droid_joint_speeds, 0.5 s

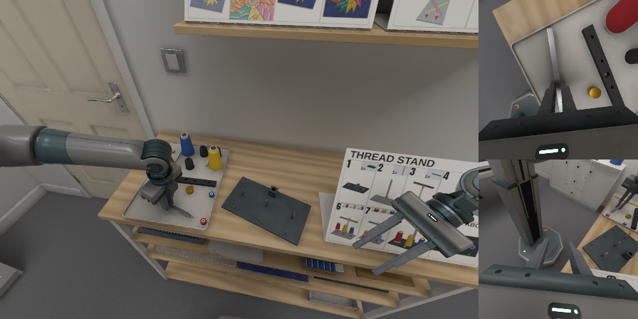R joints 93 80 -112 125 -48 65 -91, 331 -270 146, -35 69 -64, 89 45 0, 49. L joints 85 52 -109 123 68 -81 146, 493 299 20, 6 17 -98, 94 -34 0, 13. Torso joints 744. Base. Head 6 45. Camera 135 7 632, 70 7 -71, 10 -99 0

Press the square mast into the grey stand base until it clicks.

[0.00, 0.00, 0.00, 0.00, 0.00, 0.01, 0.00, 0.62, 0.15, -0.02, 0.27, -0.09, 0.59, 0.08, -0.23, 1.00, -0.003, 0.000, 0.000, 0.000, 0.00, 0.00]
